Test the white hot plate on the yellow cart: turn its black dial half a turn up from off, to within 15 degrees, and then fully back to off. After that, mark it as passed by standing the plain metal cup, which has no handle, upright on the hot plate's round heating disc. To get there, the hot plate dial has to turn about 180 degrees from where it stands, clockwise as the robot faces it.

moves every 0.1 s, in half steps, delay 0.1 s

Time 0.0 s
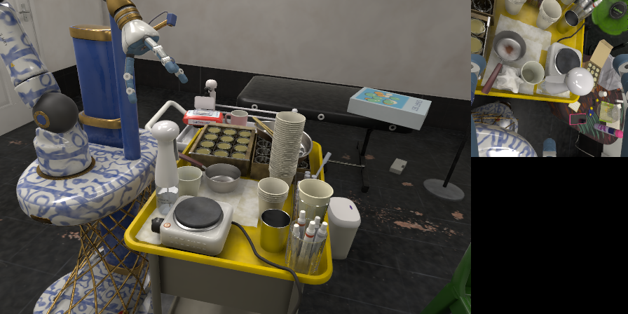C528 R462555440551576460451488414142t500418647i571541647m429541647e349512474

hold
Rt500508503i497498502m503498502
Rt500537510i482491507m517490507
Rt500569507i463482510m536479510
Rt500589489i452477507m546473507
Rt500576476i457479502m541475502
Rt500544479i473487499m525485499
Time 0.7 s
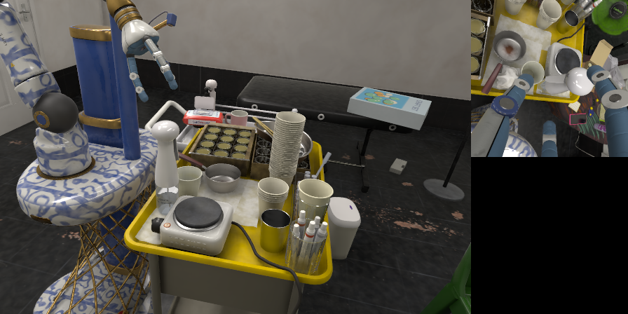C528 R462555440551576460451488414056t500486655i539526657m460523657e349512474

Ri492496499m507496499
Rt500505496i498498499m502499499
Rt500498500i493494491m508496491
Rt500485509i496494475m506497474
Rt500476512i503498458m503499459
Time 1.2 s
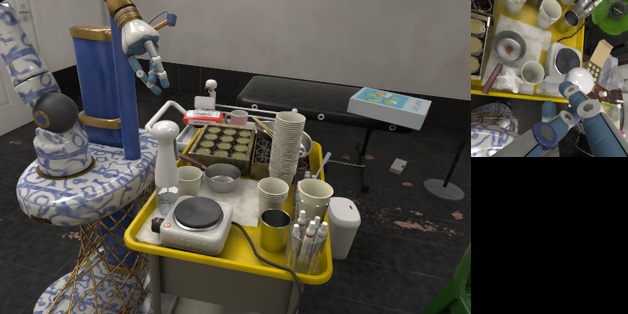C528 R462555440551576460451488414027t500530633i513512654m485508654e349512474

Rt500479509i507501465m493505464
Ri505504478
Rt500490505m499503491
Rt500493503i503502497m498501497
Ri502501497m499501498
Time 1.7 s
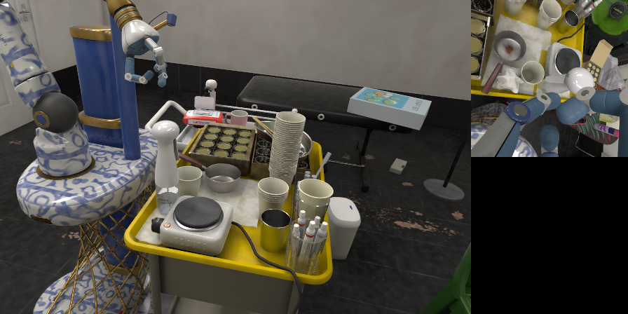C528 R462555440551576460451488414011t500505645i515509611m485509611e349512474

R499500498501502502500
R496506490505506503500
R490514477514512507500e519494510
R484520464523520511500e531490518
R477522456534526515500e547486520
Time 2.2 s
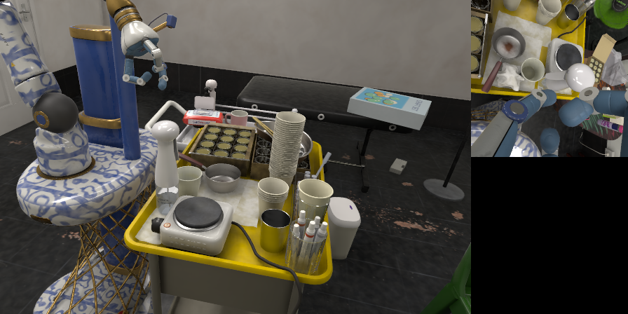C528 R461557438548579462447491416010t500500647i517510609m484510609e351511475

R475524450543530516500e559482515
R472520447552534510500e566480509
R475510445559534504500e571482499
R478496442561532494500e573482486
R483480435559530483500e570484476
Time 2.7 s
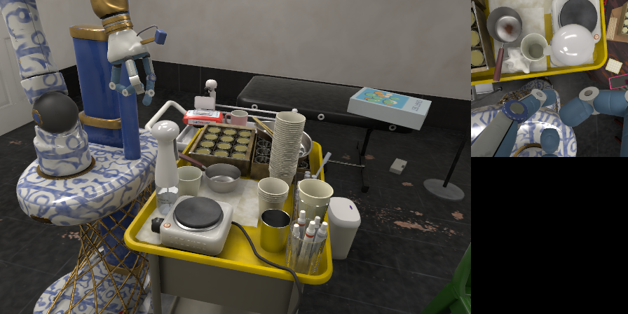C528 R454563426532594488426517435010t500500647i517510609m484510609e366507478

R485462428556528472500e563488466
R483450419548524463500e551492458
R477442413537522457500e539494453
R470438414526520456500e526496456
R465440421517518459500e517498459
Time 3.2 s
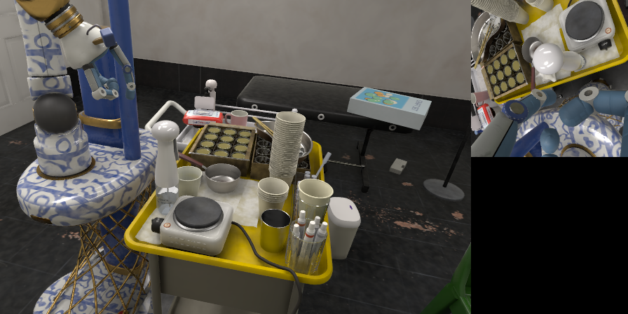C528 R450552407557580521425560472010t500500647i517510609m484510609e381504469

R466450434509514465500
R472464453504510475500
R483480475501506486500
R495492491500502494500
hold
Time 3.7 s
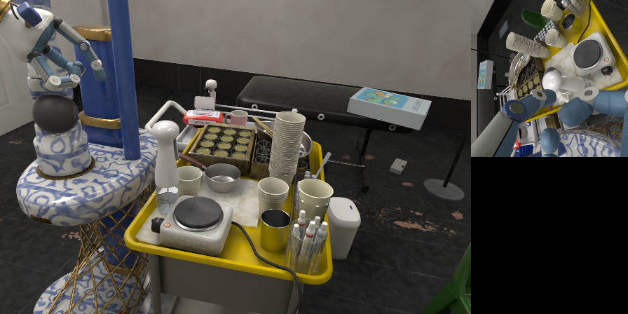C528 R443540392578559519442581486010t500500647i517510609m484510609e384503461

hold
hold
R500502500
R511522491500500497500
R532574469499498493500
R557646453499498490500
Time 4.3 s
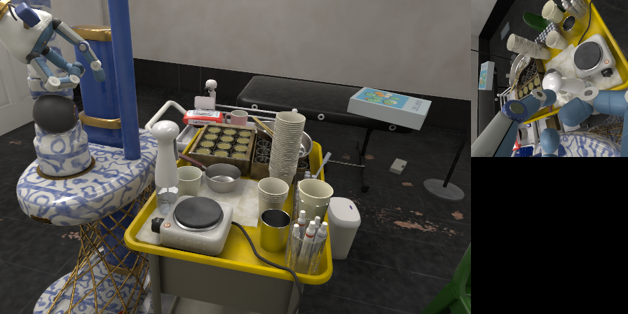C528 R443541391579558519443581486010t500500647i517510609m484510609e384503460

R567708458499502493500
R556738485500504500500
R534722515499504508500
R514664528499502511500
R503586521498502510500
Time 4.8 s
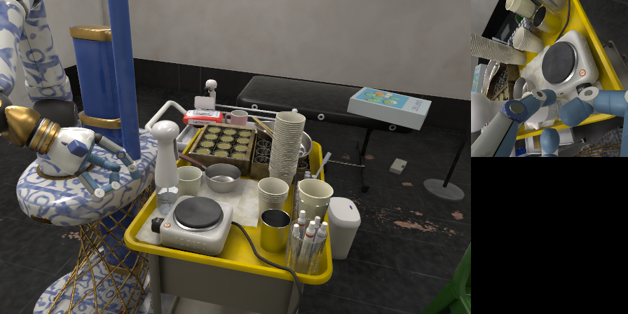C528 R457591385581555520446583487010t500500647i517510609m484510609e391508437

R498526510
hold
hold
R503500500
R510508502
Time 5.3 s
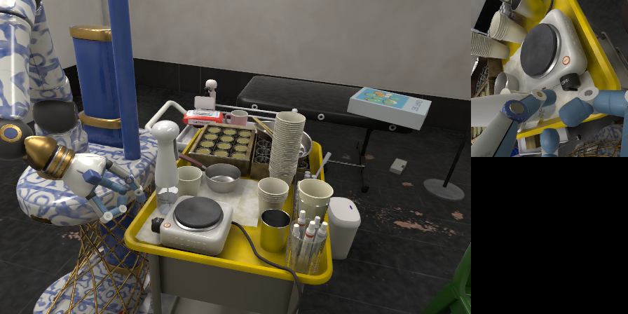C528 R457602388579559519443581486010t500500647i517510608m484510609e392509433

R518518505
R525528510
R527532513
R525534510
R521534506500502500500
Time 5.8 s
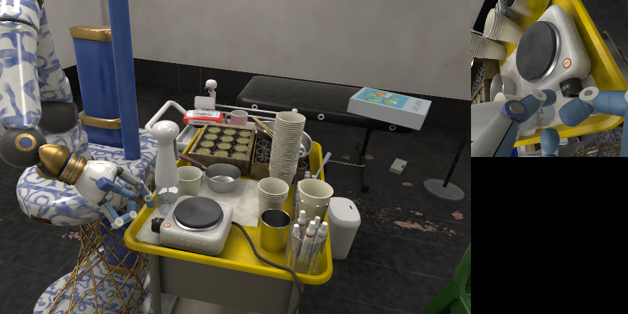C528 R462608390579559519443581486010t500500647i517510608m484510609e394511430

R512530505
R505524503
R500518500
R497514497
R497508497
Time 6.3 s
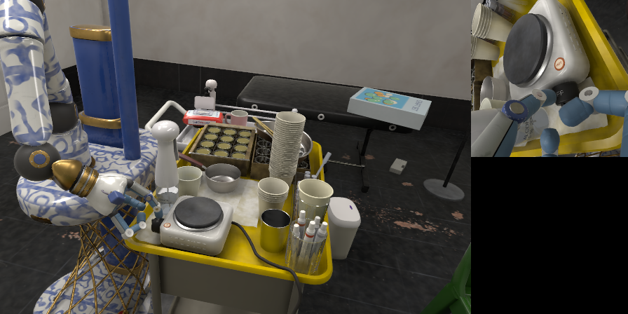C528 R465615391579559518443581487010t500500647i517510608m484510609e397513425

hold
Rt500503498
Rt500504498
hold
R498504491t500505498
R495504486t500505497
R495504483t500506497
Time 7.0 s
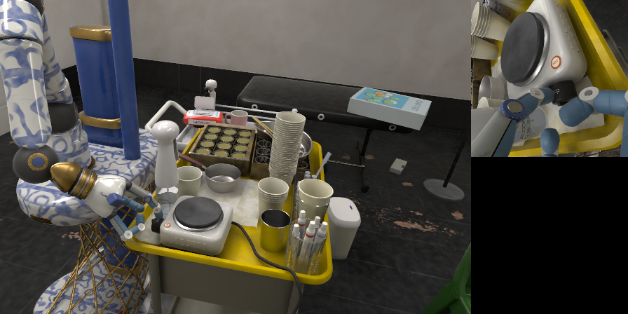C528 R465615391579559519443581486012t500497648i517510608m484510609e397514424

R497504484t500507496
R498504486t500508496
R501506486t500509495
R501508489t500509495
R502510490t500509495
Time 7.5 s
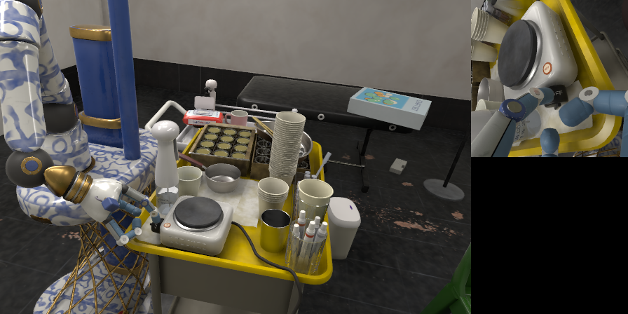C528 R464615387579558519443581487012t500497648i517510608m484510609e397515423

R503512492t500510495
R503512495
R499506493
R495494491
R498480504t500497502
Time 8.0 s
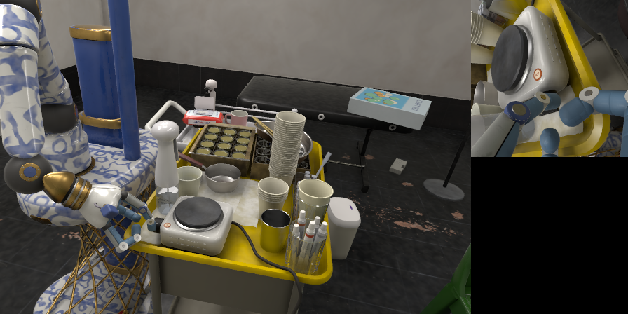C528 R464617385579559518443581487014t500507643i517510608m484510609e397516420

R504472523t500494503
R509480537t500494503
R509496537t500496502
R507502523
R502500509
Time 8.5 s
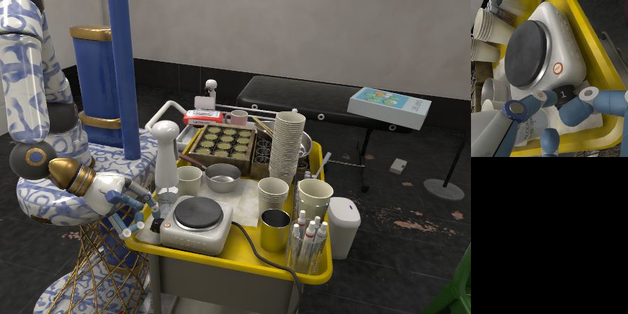C528 R465613390579559518442581487010t500501646i517510608m484510609e396513426

hold
hold
R496512495
R493522492
R494516490
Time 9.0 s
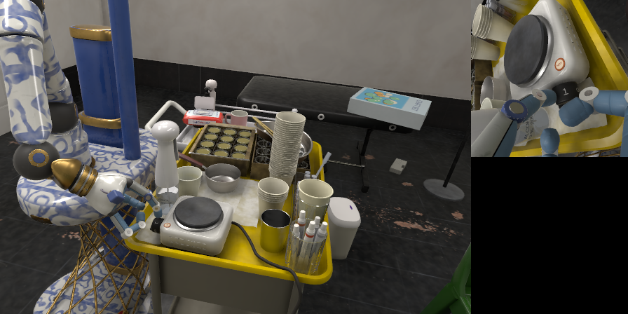C528 R465615391579559518443581487010t500500647i517510608m484510609e396513426

R496506490
R499504487t500504498
R498506486t500505498
R501506486
R502506487t500506497
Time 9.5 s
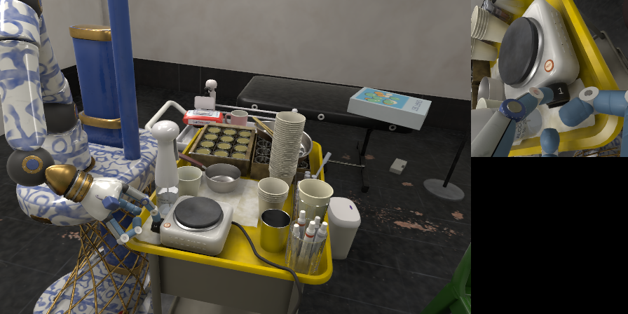C528 R464615388579558519443581487012t500496648i517510608m484510609e396514423

R504508489t500507497
R505508490t500507497
R503502492t500507497
R502492496t500506497
R504486510
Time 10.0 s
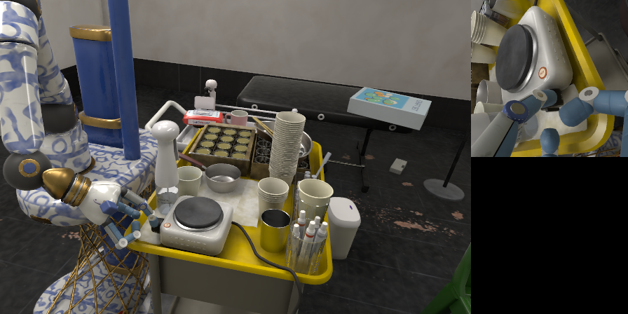C528 R464615385579559518443581487011t500502646i517510608m484510609e397515422

R505484524t500499500
R506490522t500496502
Rt500496502
hold
hold
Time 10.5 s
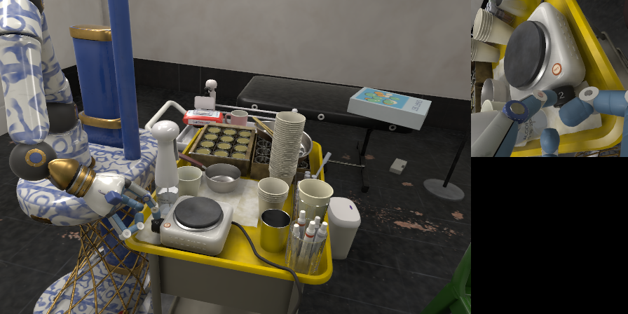C528 R465613389579559518443581487010t500501646i517510608m484510609e396513426

R498504489
R496510480
R495516486
R498514501
R499508511
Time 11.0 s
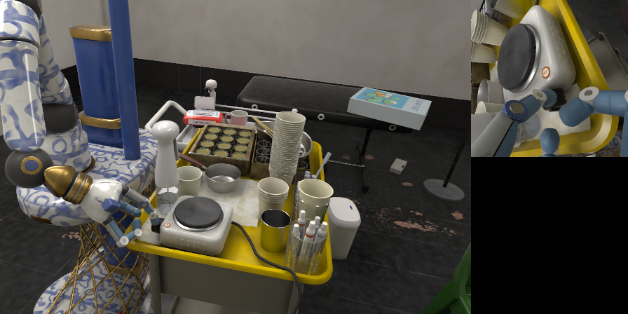C528 R464615386579559518443581487010t500500647i517510608m484510609e396515423

R502506514
R506506516
R507506517t500504498
R506506516
R503508513t500505497
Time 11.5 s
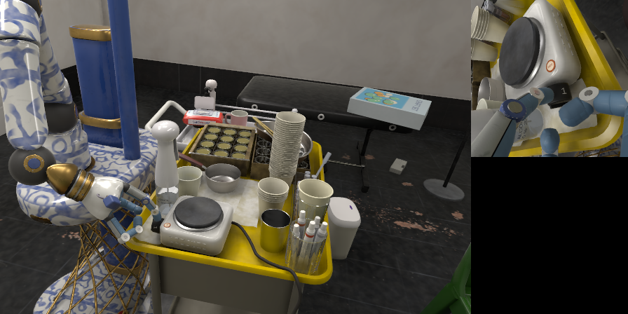C528 R464615389579558518443581487012t500497648i517510608m484510609e396514424

R502510511t500506497
R501510510
R499512508t500508496
R501512507t500509495
R506504510t500510495
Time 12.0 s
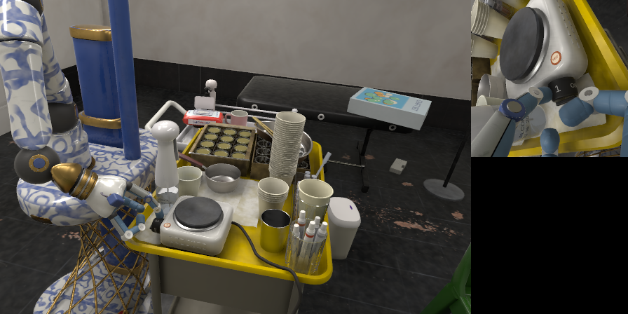C528 R465617393579558518443581486013t500496649i517510608m484510609e396514424

R511492509t500510494
R505480493t500509495
R496474474
R490488461
R490506461t500496503
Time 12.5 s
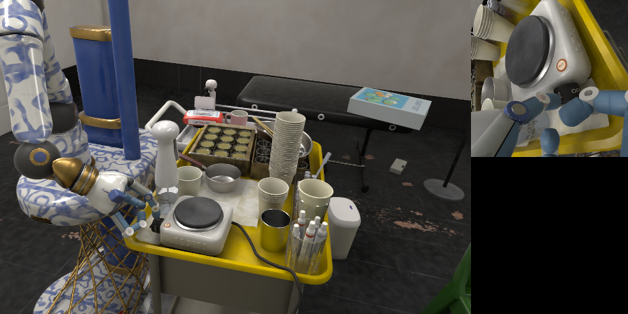C528 R465613390579559518443581487014t500506643i517510608m484510609e396513426

R496514480t500494504
R498514501
R499508511t500497501
R503506516t500498501
R507506517
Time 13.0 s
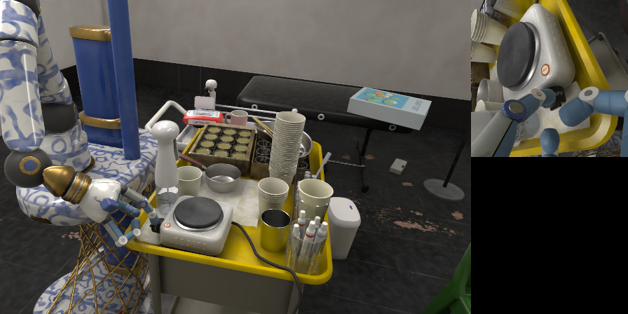C528 R463615387579559518443581487010t500499647i517510608m484510609e396514423

R507506517
R506506516t500502499
R506508513t500503499
R503510513
R502512511t500504498
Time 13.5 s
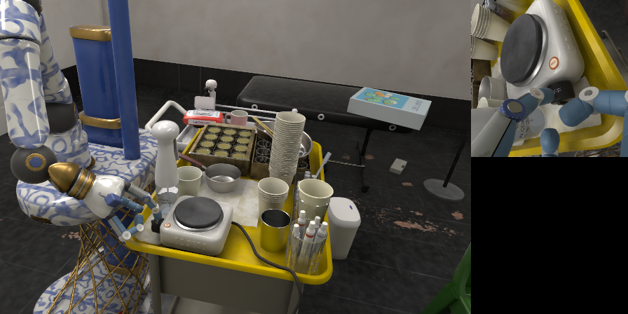C528 R464615391579558518443581487012t500497648i517510608m484510609e396514424

R501514507t500505497
R502512509t500507497
R508506512t500508496
R515496514t500509496
R510484502t500508496
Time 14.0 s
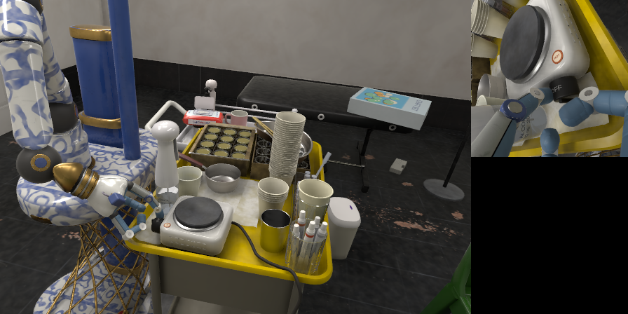C528 R465617393579559518443581487010t500499647i517510608m484510609e396514425

R501478489
R495484488t500499501
Rt500496502
Rt500496502
hold
